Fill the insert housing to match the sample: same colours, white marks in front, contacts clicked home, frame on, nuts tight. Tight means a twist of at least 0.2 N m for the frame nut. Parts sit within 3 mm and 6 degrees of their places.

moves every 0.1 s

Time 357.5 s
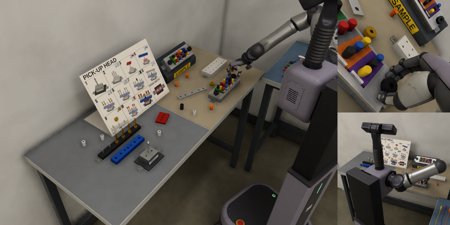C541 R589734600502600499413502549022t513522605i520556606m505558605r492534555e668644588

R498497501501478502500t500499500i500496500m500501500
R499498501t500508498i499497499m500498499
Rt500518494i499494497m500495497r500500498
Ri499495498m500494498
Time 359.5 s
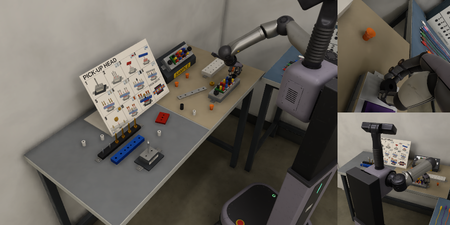C541 R588734601499600500584500555018t512524604i520553605m505555604r492536547e635658587

R502499496500576500500
R501499496500576500500
R500498496499576500500
R500498496499575500500
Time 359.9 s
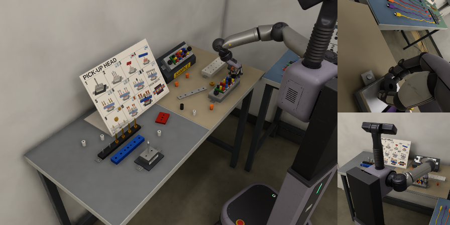C541 R589734601500600501594500465018t513524604i520553605m505555604r492536547e632665587

R499498496499575500500
R499499496500576500500
R498499496500576501500t501511497i499496499m500496499
R497499497500577501500t501500500i500500501m500499500e553504514
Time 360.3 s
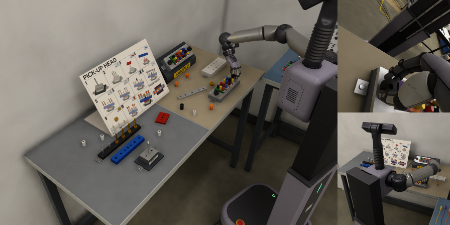C541 R589734601501600501538501407018t513523604i520553605m505555604r492536547e640668590

R497498497499567501500t500499500i500502500m500502500
R497498498499551501500t500498500i500503500m500503500
R498498499499519501500t500497500i500504500m500504500
R499499499499482500500t500495500i500506500m500505500r500499502
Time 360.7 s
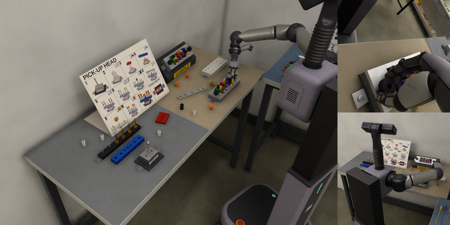C541 R589734600500600500479500402025t512520605i520556605m505558605r492536547e653668593

R500499499500451500500i500506500r500499504
R499499499500434500500t500498500r500498505
R500499498500426500500m500504501r500499505
R500498499500424499500m500502501r500499504
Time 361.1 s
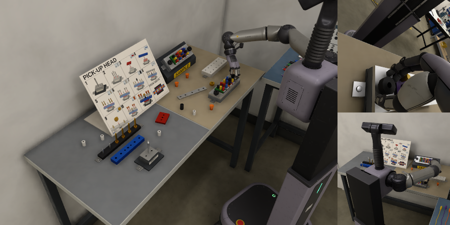C541 R589734600499600500537501407033t512516605i520562605m505562605r492534552e641669590

R501498499500424499500
R500498500500424499500e475481489
R500498500500424499500m500499500r500500501
R500498500500424499500
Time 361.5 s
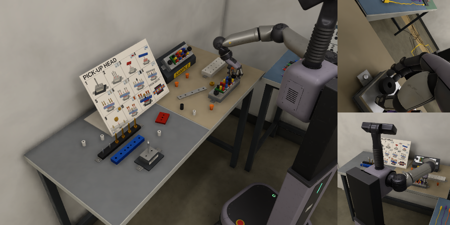C541 R589734600499600500594501465033t512516605i520562605m505563605r492534555e632665587

R501499499500424499500
R500499499500424499500
R500499499500424499500
R500498499500425500500
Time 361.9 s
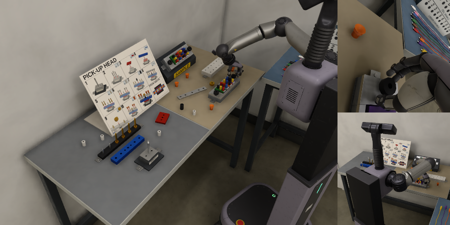C541 R589734601500600500588500547033t512516605i520562605m505562605r492534555e634657587

R500499499500425500500
R500499499500425500500
R499499498500425500500
R499499497500425500500
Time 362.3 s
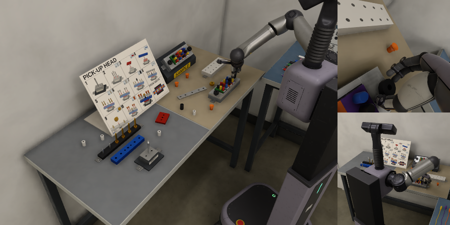C541 R589734601500600500525500597033t512516605i520562605m505562605r492534555e645649589

R499499497500425500500
R499499497500424500500e558495502
R500499497500424500500t500506500i500495500m500495500
R500500497500424500500
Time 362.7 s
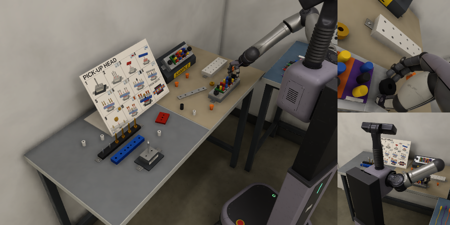C541 R588734600501600499454501589033t512517605i520562605m505562605r492534555e662646590

R500499498500434501500i500495500m500495500
R499498500501451502500t500505500i500495500m500495500
R499497501501482502500t500505500i500495500m500499500
R499498501500519501500t500500499i500495500e504510503
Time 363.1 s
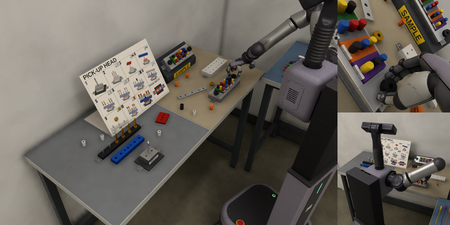C541 R589735600501600500408501538022t513521605i520555606m505556606r492534555e666641588

R499498501500549500500t499503499i499499500m500498499
R500499501500567500500t500511497i499496499m500494498r500500499
R500498501501574501500t502519495i498492498m500491497r500500497
R500498500502576501500t503524492i498489496m500489496e451509502
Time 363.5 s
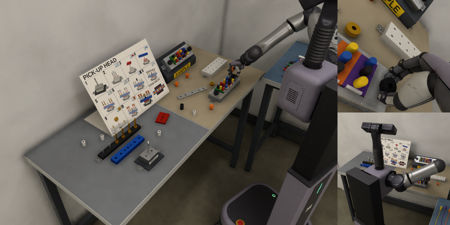C541 R589735600501600498446502584019t512523605i520554606m505555605r492534554e662646590

R500498500502576500500
R500498500502576499500r500500498
R501498500501576499500r500500498
R501498499501576499500r500500498
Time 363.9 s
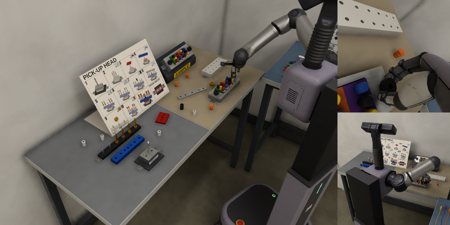C541 R589735601500600499526501597018t512523605i520553605m506554605r492534552e645649589

R501498499501576500500e463524495
R501498498501575499500r500500498
R501498498500575500500
R501498498500575500500
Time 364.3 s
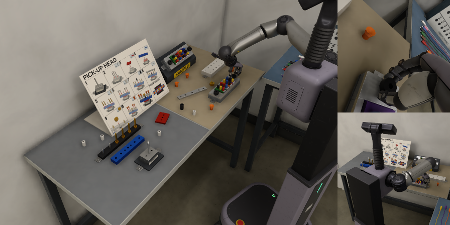C541 R589735601500600500589500546018t512523605i520553605m506555605r492534549e634657587

R501498497500576500500t504523492r500501498
R500498497500576500500
R500498497500575499500
R500498497500575499500
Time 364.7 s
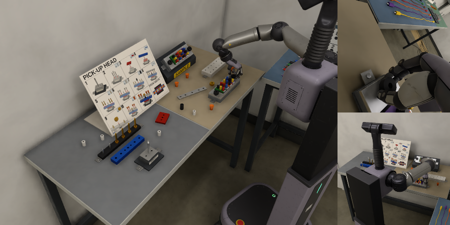C541 R589735600499600500597501474018t513523605i520554605m506555605r492535548e631664587

R500498497500575500500r500501499
R499498498500575500500
R499498498500575500500t501512497i499495498m499495498e543507514
R499498498499576500500t499500500i500499500m500500501r500499501
